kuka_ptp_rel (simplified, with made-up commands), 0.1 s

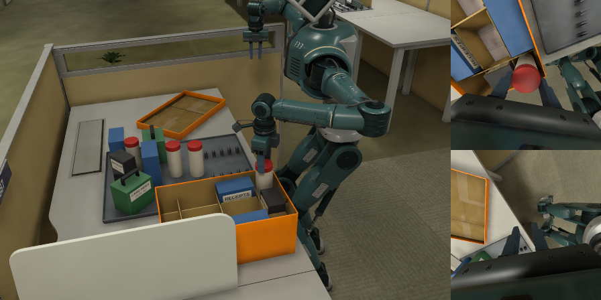R joints 126 76 -102 140 -67 98 -26, 274 -267 319, 1 0 -100, -100 0 -1, 26. L joints 94 109 -94 129 -90 91 0, 255 439 210, -1 -3 -100, -34 -94 3, 55. Torso joints 399. Base. Camera 294 1526 949, 6 -84 -53, -100 -5 -4

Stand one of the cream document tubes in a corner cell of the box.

L: PTP_REL {A1 -1.12, A2 -0.10, A3 -1.42, A4 -0.08, A5 -1.27, A6 -2.18, A7 0.06}
L: GRIP(50.2)
